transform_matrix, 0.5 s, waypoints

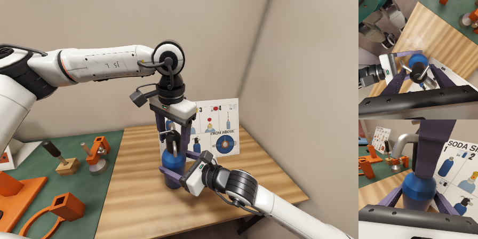R 418 132 127, 37 82 -44, 91 -41 0, 92. L 411 122 239, 0 0 -100, 39 92 0, 84. Base. Camera 154 25 542, 77 22 -60, 28 -96 0
right matrix: 0.185 0.912 0.367 0.418 0.400 -0.410 0.820 0.132 0.898 -0.005 -0.440 0.127; gripper: 0.092
left matrix: -0.920 0.392 0.002 0.411 0.392 0.920 0.004 0.122 0.000 0.005 -1.000 0.239; gripper: 0.084
base: 0.000 0.000 0.000

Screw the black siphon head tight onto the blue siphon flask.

right matrix: 0.188 0.910 0.370 0.419 0.396 -0.414 0.820 0.131 0.899 -0.008 -0.438 0.127; gripper: 0.128
left matrix: -0.920 0.392 0.002 0.411 0.392 0.920 0.005 0.122 0.000 0.005 -1.000 0.239
